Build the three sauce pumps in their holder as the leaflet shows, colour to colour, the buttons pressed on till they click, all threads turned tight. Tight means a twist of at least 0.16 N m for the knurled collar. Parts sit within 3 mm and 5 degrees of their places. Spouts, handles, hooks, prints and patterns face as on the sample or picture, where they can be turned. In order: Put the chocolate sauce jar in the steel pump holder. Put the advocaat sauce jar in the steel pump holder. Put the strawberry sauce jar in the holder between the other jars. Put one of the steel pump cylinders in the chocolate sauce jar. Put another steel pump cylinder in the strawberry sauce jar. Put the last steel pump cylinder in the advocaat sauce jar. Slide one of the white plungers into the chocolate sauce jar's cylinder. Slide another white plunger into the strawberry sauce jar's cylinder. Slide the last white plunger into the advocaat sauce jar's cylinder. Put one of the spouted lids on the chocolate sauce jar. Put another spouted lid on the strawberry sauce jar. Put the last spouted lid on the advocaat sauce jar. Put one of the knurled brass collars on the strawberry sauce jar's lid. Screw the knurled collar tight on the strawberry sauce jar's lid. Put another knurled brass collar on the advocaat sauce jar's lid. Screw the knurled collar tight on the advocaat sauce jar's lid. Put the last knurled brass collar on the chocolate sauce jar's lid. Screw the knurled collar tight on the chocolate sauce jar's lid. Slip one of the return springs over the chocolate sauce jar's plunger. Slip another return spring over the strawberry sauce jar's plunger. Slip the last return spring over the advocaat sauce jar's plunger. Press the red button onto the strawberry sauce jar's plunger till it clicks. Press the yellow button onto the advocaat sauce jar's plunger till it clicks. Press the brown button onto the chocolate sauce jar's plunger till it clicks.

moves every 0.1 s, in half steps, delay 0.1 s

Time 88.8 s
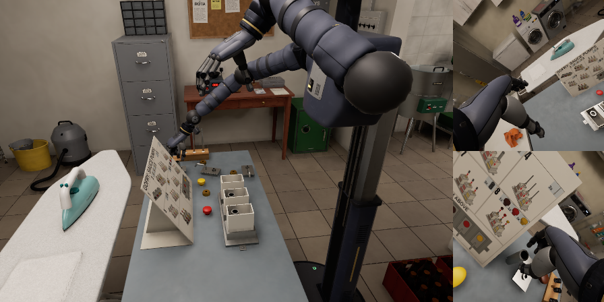C527 R435677566500600500408500461025t515519625i515575626m507543574r490540566l479539559e518583596 L499551429500600500599500512096t515512623i521394624m504394625r487393622l472396602e558533364

R500508500
hold
hold
Rt500502500i500499500
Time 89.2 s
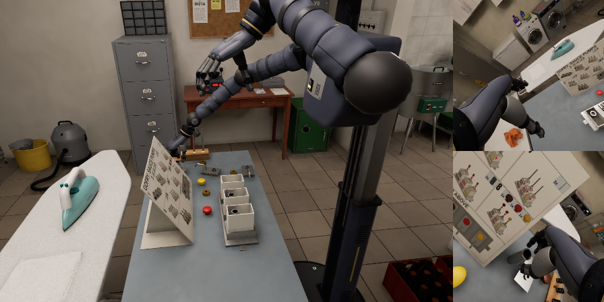C527 R435679566500600500408500461025t515519625i515575626m507543574r490540566l479539559e518584595 L499551429500600500599500512096t515512623i521394624m504394625r487393622l472396602e558533364

Rt500507500i500494500
hold
Rt500505500i500494500
Rt500505500i500494500
Rt500505500i500494500
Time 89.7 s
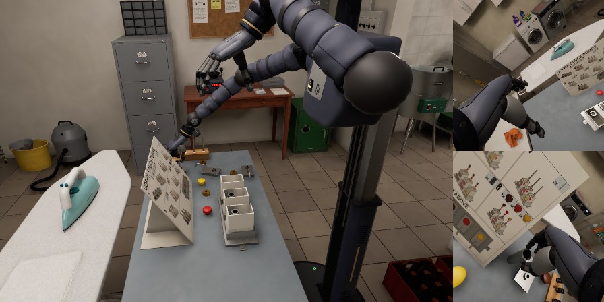C527 R435679566500600501408500461016t515526625i515569626m507543574r490540566l479539559e518584595 L499551429500600500599500512096t515512623i521394624m504394625r487393622l472396602e558533364

Rt500500499i500496500
Rt500508498i501491498m500500499r500500499
Rt501516495i502484495m500500497r500500497l500500497
Rt502523493i503479492l501500497
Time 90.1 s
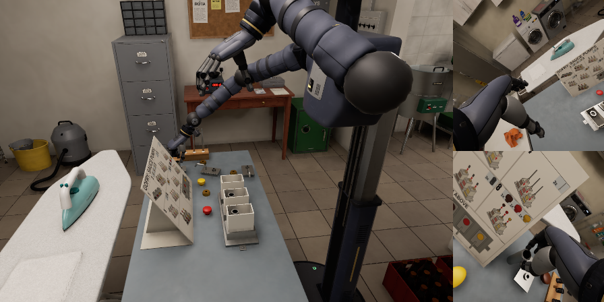C527 R435679566500600501408500461013t515527624i515566626m507543574r490540566l479539559e518584595 L499551429500600500599500512096t515512623i521394624m504394625r487393622l472396602e558533364

Rm500500497r500500497
R500496500t502523493m500500497r500500497l501501498e496492501
R500490500m500500497r500500497l500500498
R506478501m500500497r500500497l500500498
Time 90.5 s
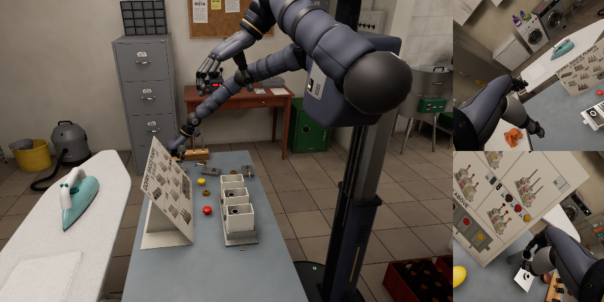C527 R435679566500600501408500461011t515528624i515564625m507543570r490540562l479540556e517584595 L499551429500600500599500512096t515512623i521394624m504394625r487393622l472396602e558533364

R515466503i504480493m500500497r500500497l500500498
R536454507500498500500
R562446509500494500500m500500497r500501497l500501498
R580444507499492498500
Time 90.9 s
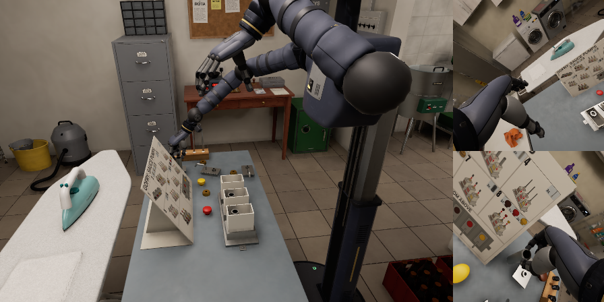C527 R438672566500600501408500460011t514528624i516565625m507544566r490540559l479540553e519577601 L499552428500600500599500512096t515512623i521394624m504394625r487393622l472396602e558533364

R587444502499488498500
R585446488500484500500t505522493m500501498r499501499l500501499
R577444471500484500500
R568446453499482498500
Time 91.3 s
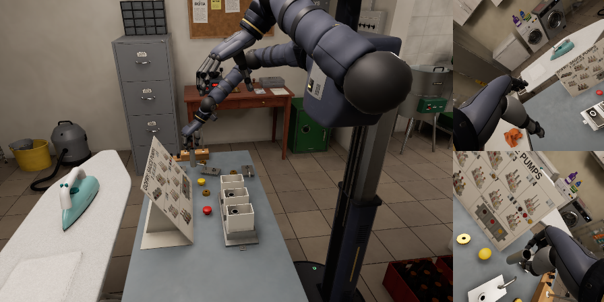C527 R456661567499600501412500452011t514529624i517565626m507544564r490541557l478541552e531568616 L499551429500600500599500512096t515512623i521394624m504394625r487393622l472396602e558533364

R558448435499482498500r500502499e517478515
R551454423499482498500
R546458420499482498500
R547464418499480498500
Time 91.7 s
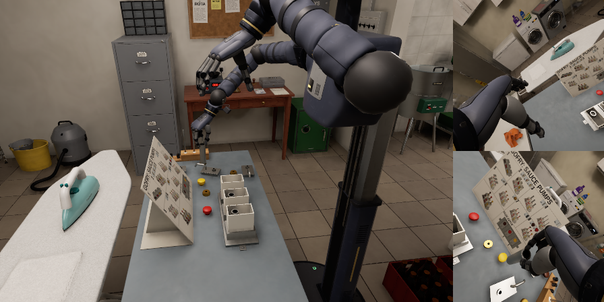C527 R469650554499600500419499441011t515528624i517565626m507545563r490543556l478542551e536563620 L499551429500600500599500512096t515512623i521394624m504394625r487393622l472396602e558533364

R550468419500480500500
R555472422500482500500
R559476424500484500500
R565480425500484500500e476506483
